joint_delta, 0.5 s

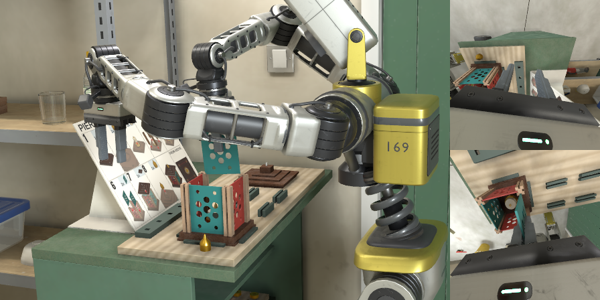R joints 126 5 -107 92 -49 79 75, 351 46 1063, -8 -1 -100, 5 -100 0, 3. L joints 104 38 -86 75 97 -105 116, 520 235 1075, 0 0 -100, 98 -22 0, 45. Torso joints 393. Base. Camera -365 1546 1440, 41 -88 -23, -91 -42 -4

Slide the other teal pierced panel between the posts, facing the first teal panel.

R494499495503495492501497 B500500500
